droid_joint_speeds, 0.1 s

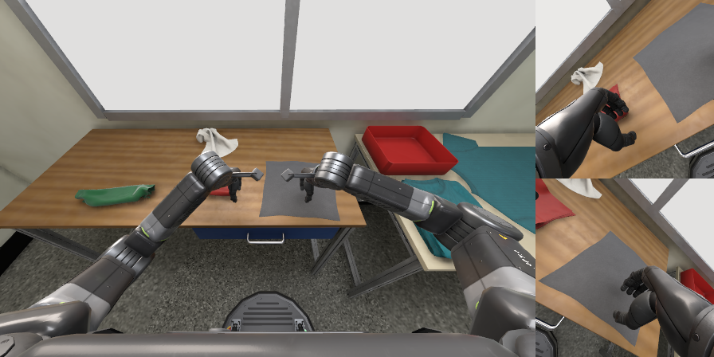R joints 55 41 -66 118 37 -88 64, 440 -133 943, -9 0 -100, 100 4 -9, 40, tips 15 20 124, 21 74 125, 4 75 125, -13 75 122, -27 77 109. L joints 36 23 -40 116 21 -102 45, 441 108 943, -9 1 -100, -100 3 9, 40, tips 15 -20 124, 21 -75 125, 4 -75 125, -12 -75 122, -28 -77 109. Torso joints 356. Base. Head 0 49. Camera 73 -2 1445, 65 0 -76, 0 -100 0

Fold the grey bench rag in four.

[0.01, -0.03, -0.01, -0.01, -0.01, -0.03, 0.01, 0.59, 0.000, 0.000, 0.000, 0.000, 0.000, 0.000, 0.000, 0.000, 0.000, 0.000, 0.000, 0.000, 0.000, 0.000, 0.000, -0.02, 0.02, 0.02, 0.01, 0.02, 0.02, -0.01, 0.57, 0.000, 0.000, 0.000, 0.000, 0.000, 0.000, 0.000, 0.000, 0.000, 0.000, 0.000, 0.000, 0.000, 0.000, 0.000, 0.000, 0.002, -0.217, 0.01, 0.00, 0.00]
